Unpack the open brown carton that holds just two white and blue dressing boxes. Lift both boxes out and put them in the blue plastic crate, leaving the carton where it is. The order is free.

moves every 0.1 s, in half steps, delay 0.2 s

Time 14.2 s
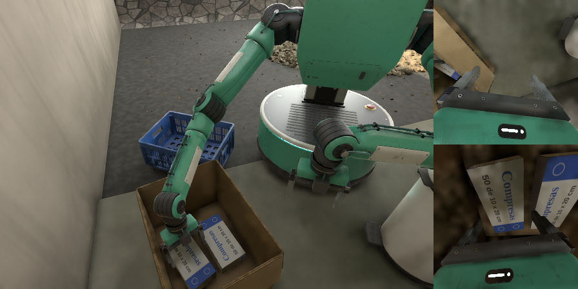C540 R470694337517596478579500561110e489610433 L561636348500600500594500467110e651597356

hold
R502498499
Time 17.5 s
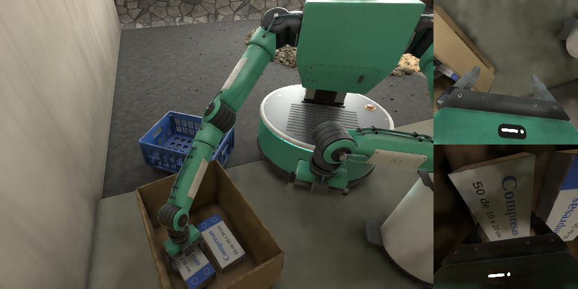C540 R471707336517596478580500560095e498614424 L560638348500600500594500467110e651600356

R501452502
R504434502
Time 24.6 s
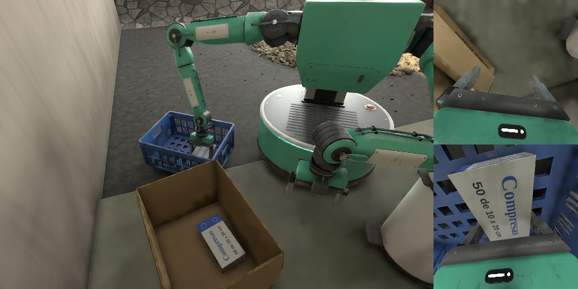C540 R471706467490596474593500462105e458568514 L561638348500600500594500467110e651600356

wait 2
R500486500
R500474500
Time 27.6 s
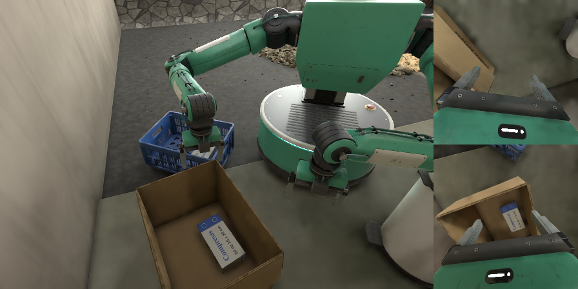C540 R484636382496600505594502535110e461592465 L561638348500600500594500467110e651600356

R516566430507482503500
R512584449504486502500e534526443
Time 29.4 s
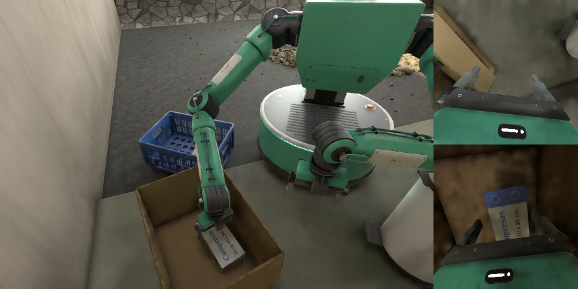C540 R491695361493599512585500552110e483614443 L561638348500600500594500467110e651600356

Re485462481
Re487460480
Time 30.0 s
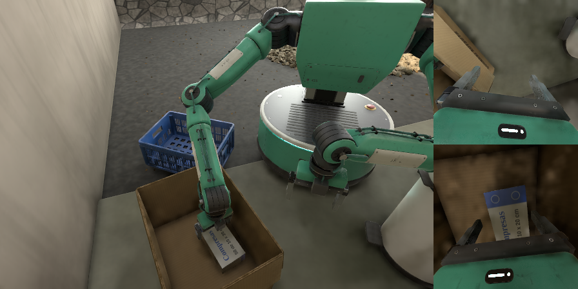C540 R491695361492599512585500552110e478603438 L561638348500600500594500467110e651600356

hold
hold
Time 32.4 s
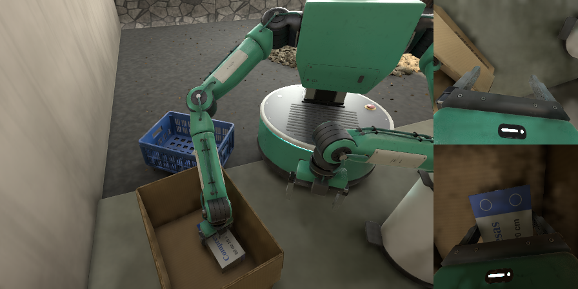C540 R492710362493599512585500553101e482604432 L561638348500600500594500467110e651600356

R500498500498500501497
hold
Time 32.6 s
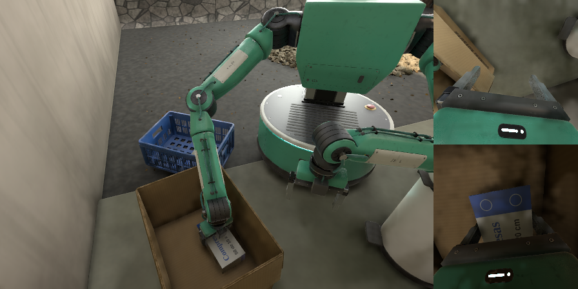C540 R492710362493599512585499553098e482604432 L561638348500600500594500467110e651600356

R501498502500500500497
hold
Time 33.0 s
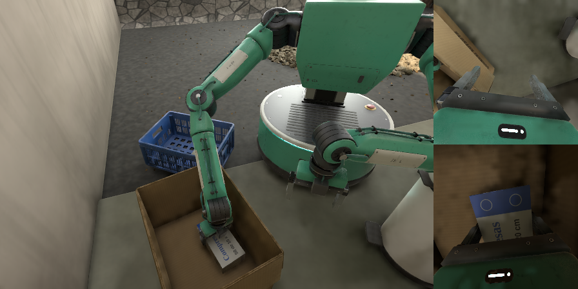C540 R492710362493599512585500553095e482604432 L561638348500600500594500467110e651600356

R498488501
R497472499
R498450497
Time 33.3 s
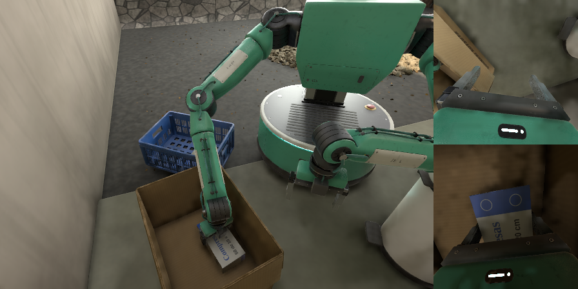C540 R492710362493599512585500553095e482603432 L561638348500600500594500467110e651600356

R497434499
R497416499
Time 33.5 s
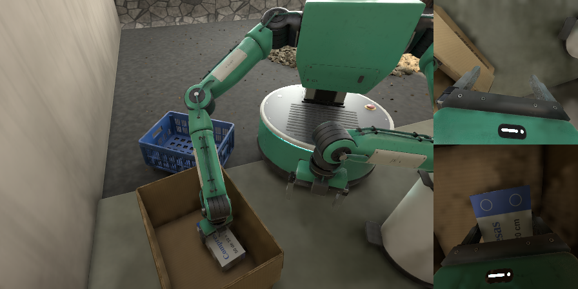C540 R492706362493599512585500553095e481602433 L561638348500600500594500467110e651600356

R496402498e467448512
R496392498e467442512
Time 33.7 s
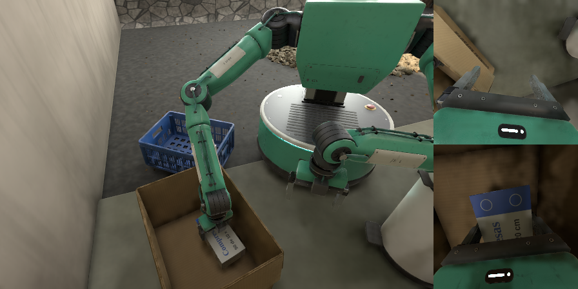C540 R491698362493599512585500553095e478599434 L561638348500600500594500467110e651600356

R497390499
R497390499
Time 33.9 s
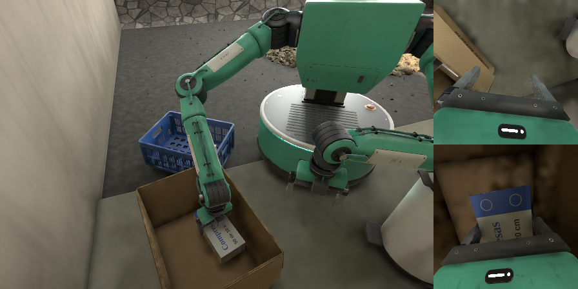C540 R491684362493599512585500553095e472590437 L561638348500600500594500467110e651600356

R497390499
R493390504500502500500
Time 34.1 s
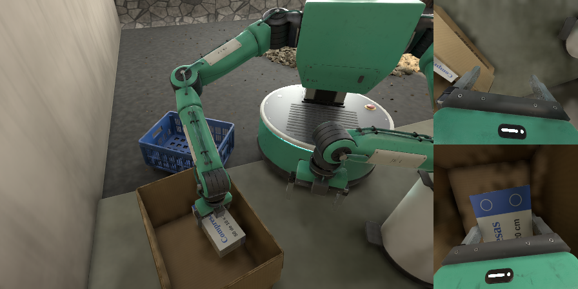C540 R490672362493599512585500553095e469584439 L561638348500600500594500467110e651600356

R492392513500504500500e477450523
R487396528500506500500e473448532
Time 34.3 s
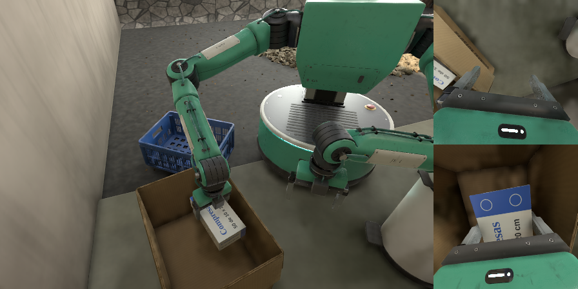C540 R490663362493599512585500553095e468582440 L561638348500600500594500467110e651600356

R481402544502510499500
R475416560502512499500
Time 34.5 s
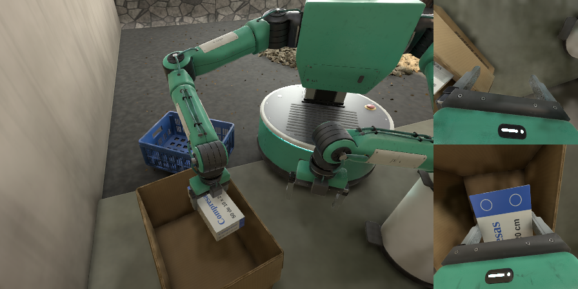C540 R489651364493599512586500551095e465576443 L561638348500600500594500467110e651600356

R471432575500516500500
R466454590500518500500
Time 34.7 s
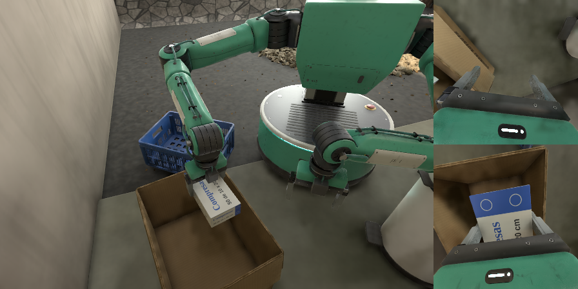C540 R486641370494599512588500548095e461571448 L561638348500600500594500467110e651600356

R464472598500520500500
R464488601502522499500
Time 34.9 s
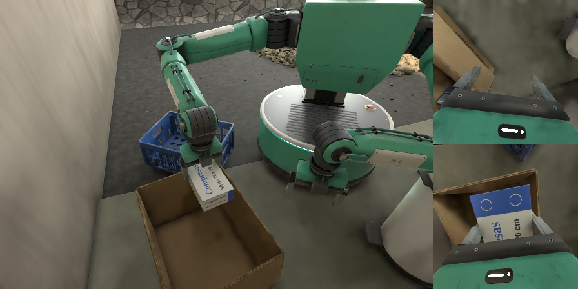C540 R482634381494599512591500541095e456567463 L561638348500600500594500467110e651600356

R464498601502520499500
R464508601500520500500
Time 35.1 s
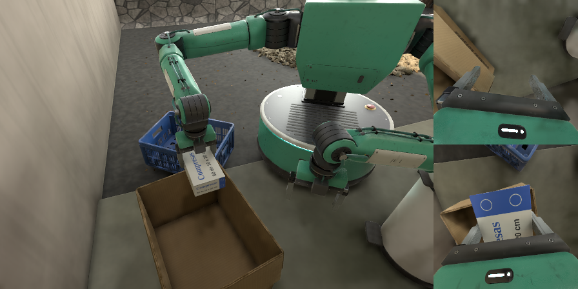C540 R478632389495599513594500535095e455566468 L561638348500600500594500467110e651600356

R464512601500522500500
R464514601501520502500
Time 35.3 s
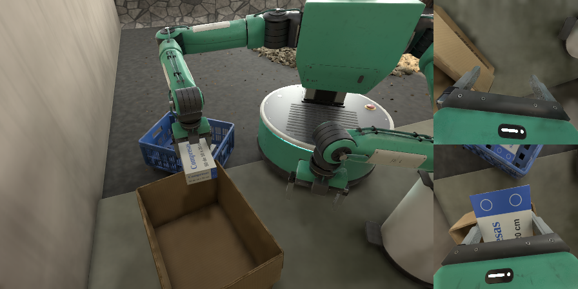C540 R474633401497599513596500528095e454565480 L561638348500600500594500467110e651600356

R464516601501520502500
R464518601502520499500
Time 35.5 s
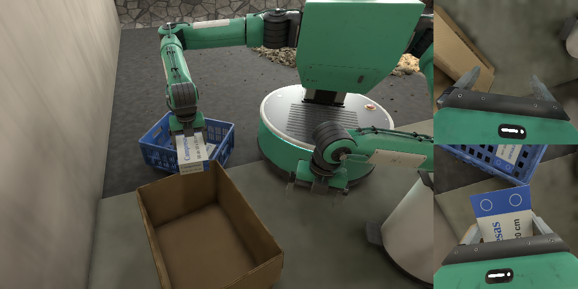C540 R470635412498599513598500519095e453564492 L561638348500600500594500467110e651600356

R466522600502520499500
R466524600500520500500
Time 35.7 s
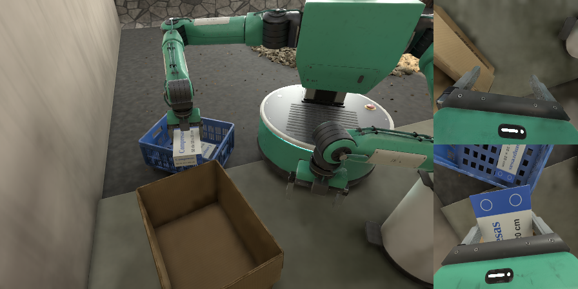C540 R466637423498599514599500512095e455562503 L561638348500600500594500467110e651600356

R464526598500520500500
R466528597500520500500
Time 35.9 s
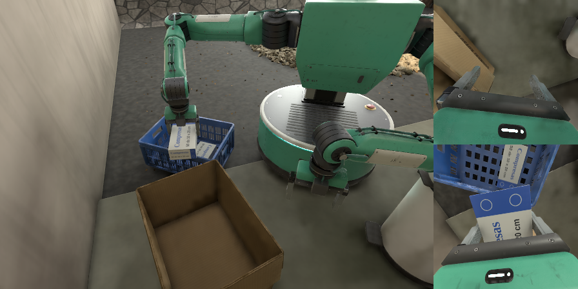C540 R462640434500599514600500504095e457560513 L561638348500600500594500467110e651600356

R466530597500520500500e530480571
R465532595500518500500
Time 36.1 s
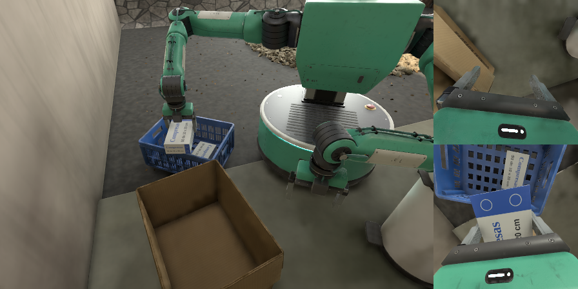C540 R458643445501599514600499496095e460557522 L561638348500600500594500467110e651600356

R467536594500518500500
R468538596501520502500
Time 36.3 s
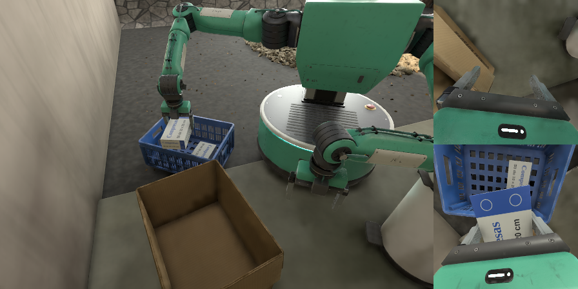C540 R453648458503599514599499487095e465553534 L561638348500600500594500467110e651600356

R467538594501520502500
R466538590500518500500e522488533
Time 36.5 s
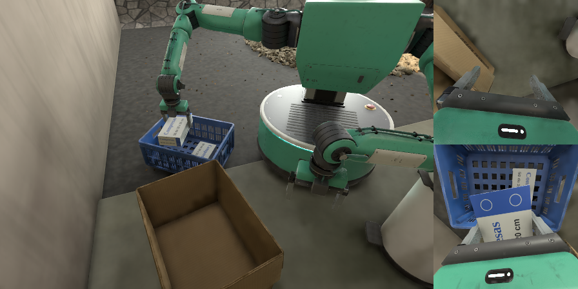C540 R449653469503599514598499479095e468550539 L561638348500600500594500467110e651600356

R468536586498516501500e519494526
R474530573498514501500e514494517
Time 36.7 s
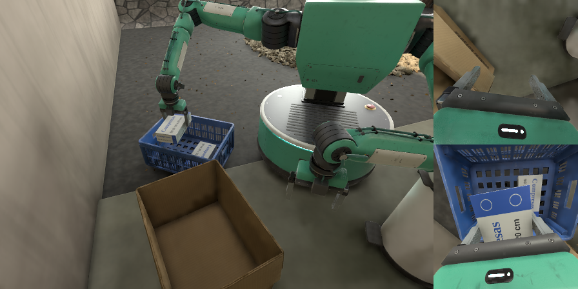C540 R446656476504599514597499474095e470549540 L561638348500600500594500467110e651600356

R481524561500512500500e509496513
R486514540500508500500
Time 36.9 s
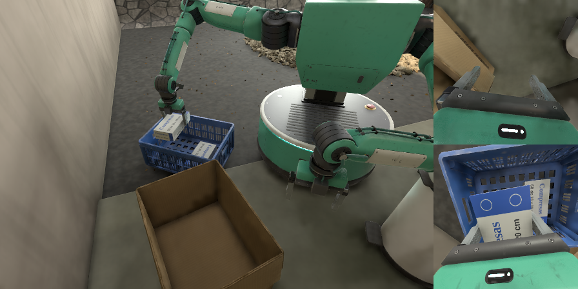C540 R443661486505599513595499468095e472548544 L561638348500600500594500467110e651600356

R491508523501504502500
R497502509501502502500
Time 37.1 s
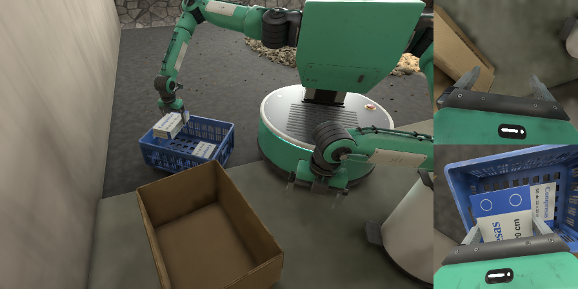C540 R441664492506599512593499464095e473548546 L560637348500600500594500467110e651599356

hold
hold
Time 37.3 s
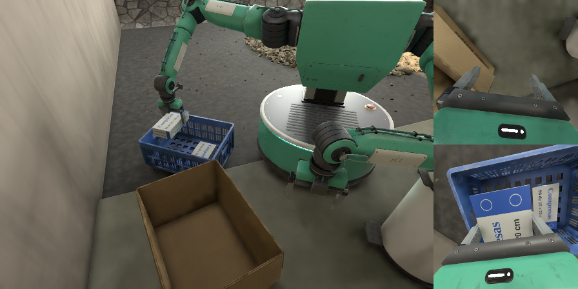C540 R440664493505599513593500463095e473548546 L561638348500600500594500467110e651600356

hold
R503508501
R503522501
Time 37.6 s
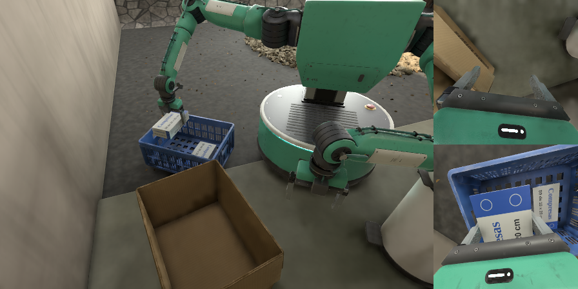C540 R440664493505599513593500463095e473548546 L561638348500600500594500467110e651600356

R500544500
R500562500
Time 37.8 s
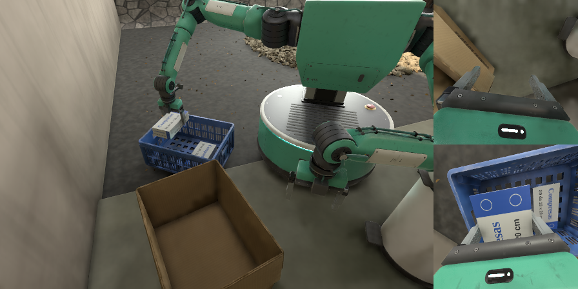C540 R440665493505599513593500463095e473548545 L561638348500600500594500467110e651600356

R500582500
R502594499e459536431
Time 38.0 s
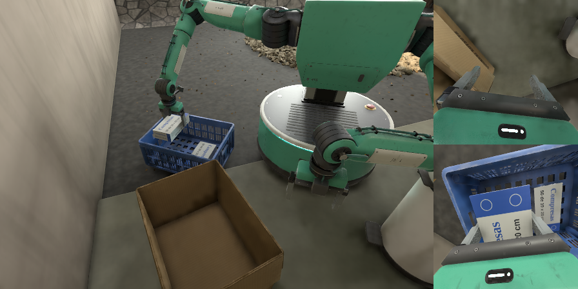C540 R440670493505599513593500463095e471549542 L561638348500600500594500467110e651600356

R502596499e458542422
R500590500e463542419
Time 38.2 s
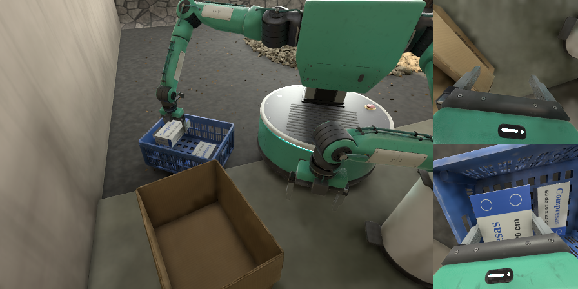C540 R440682493506599513593500463095e464554532 L561638348500600500594500467110e651600356

R499572498
R500558500
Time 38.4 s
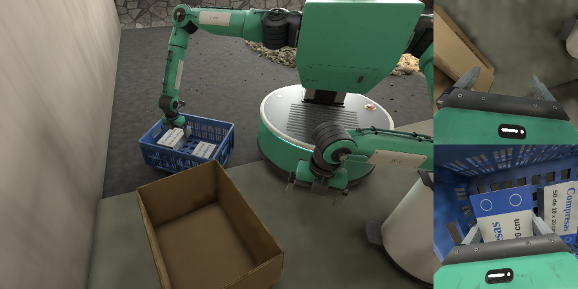C540 R440691493506599513593500463095e462556528 L561638348500600500594500467110e651600356

R500542500
R500530500
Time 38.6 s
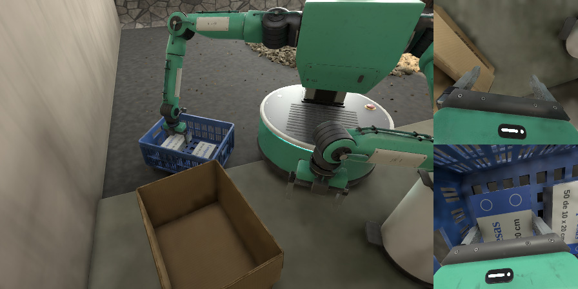C540 R440700493506599513593500463095e459561520 L560638348500600500594500467110e651600356

R500520500
R501516502
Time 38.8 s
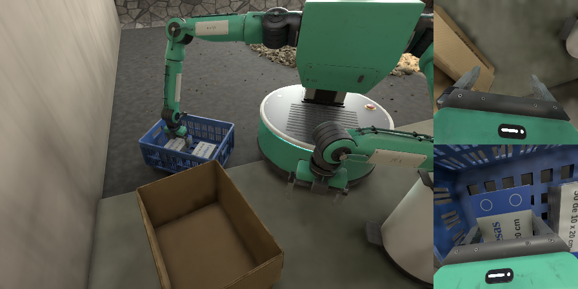C540 R440705493506599513593500463095e458564515 L560638348500600500594500467110e651600356

hold
R502500499
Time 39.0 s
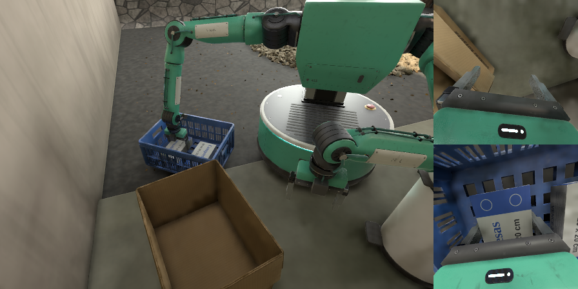C540 R440708493505599513593500463095e457566511 L561638348500600500594500467110e651600356

hold
hold
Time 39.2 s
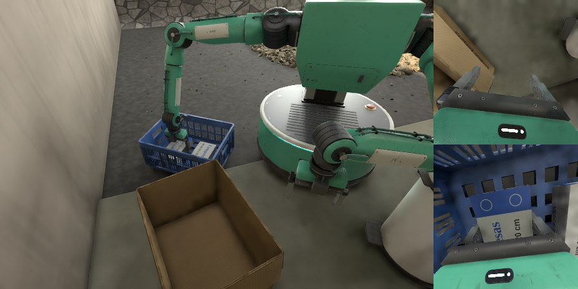C540 R440709493505599513593500463095e457566511 L561638348500600500594500467110e651600356

R502500499500500500515
hold
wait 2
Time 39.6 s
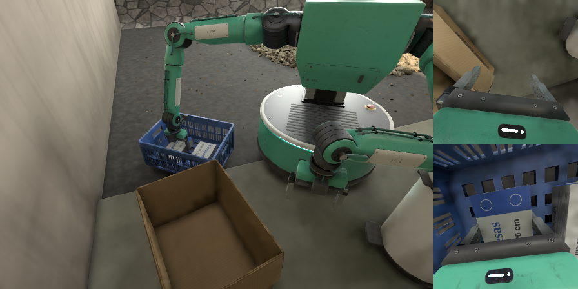C540 R441709493506599513593500463110e457567511 L561638348500600500594500467110e651600356

hold
hold
R500486500
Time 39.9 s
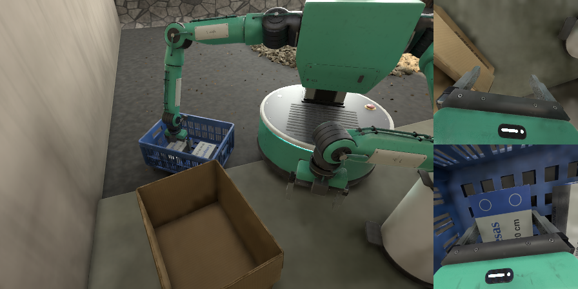C540 R441709493506599513593500463110e457567511 L561638348500600500594500467110e651600356

R500472500
R500452500
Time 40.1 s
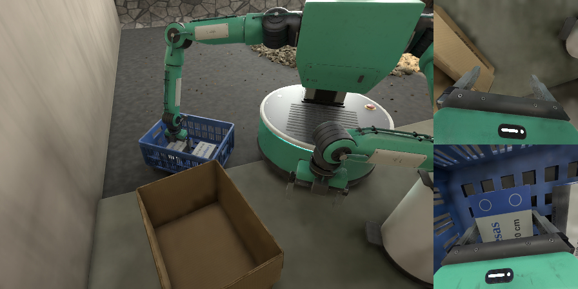C540 R441708493506599513593500463110e457566512 L561638348500600500594500467110e651600356

R500432500
R500412500
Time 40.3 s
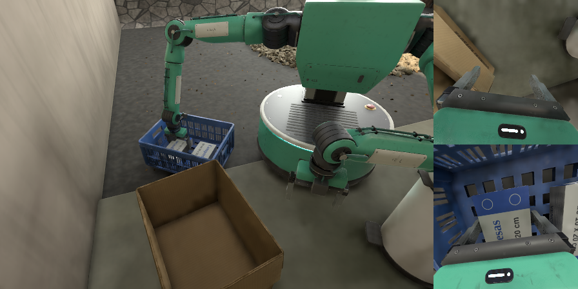C540 R441704493506599513593500463110e458563516 L560638348500600500594500467110e651600356

R499400498
R499394498
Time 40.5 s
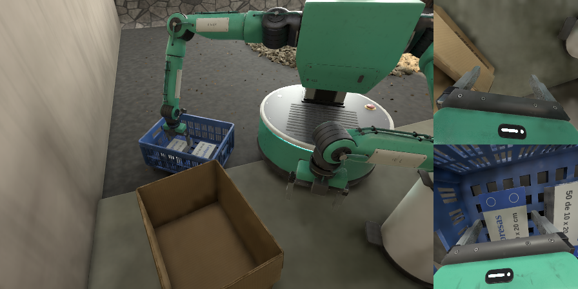C540 R440697493505599513593500463110e459560520 L561638348500600500594500467110e651600356

R501394497
R501396497
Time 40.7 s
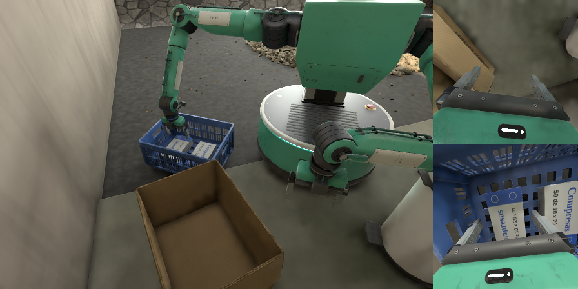C540 R440686493505599513593500463110e463555528 L561638348500600500594500467110e651600356

R501402497
R501418497
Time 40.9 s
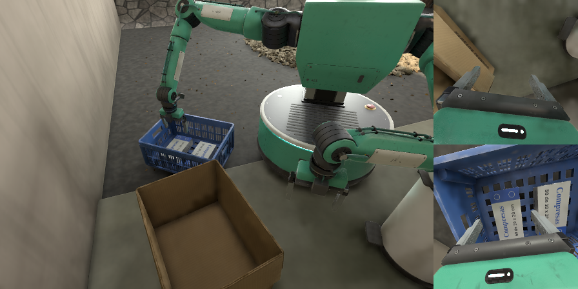C540 R440671493505599513593500463110e469547539 L561638348500600500594500467110e651600356

R501434497
R500454500
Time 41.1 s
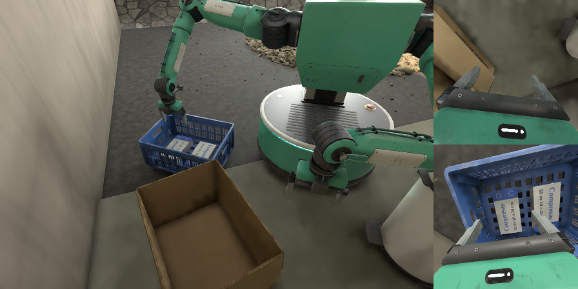C540 R440662492505599513593500463110e473544544 L561638348500600500594500467110e651600356

R500474500
R500488500
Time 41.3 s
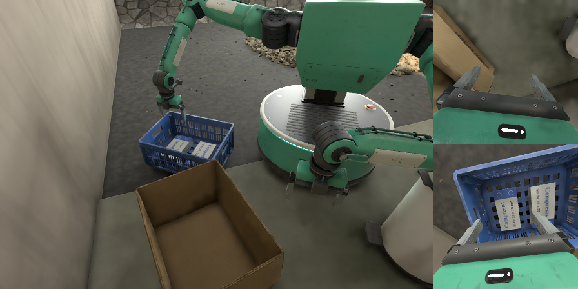C540 R440657492505599513593500463110e475542546 L561638348500600500594500467110e651600356

hold
hold
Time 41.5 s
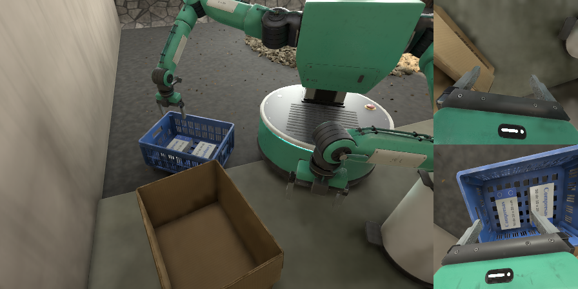C540 R440655492506599513593500463110e475542547 L561638348500600500594500467110e651600356

hold
hold
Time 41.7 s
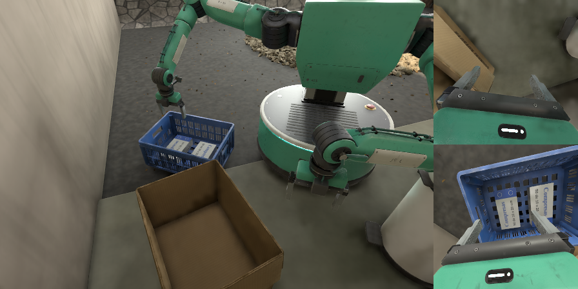C540 R440655492506599513593500463110e475542547 L561638348500600500594500467110e651600356

hold
hold
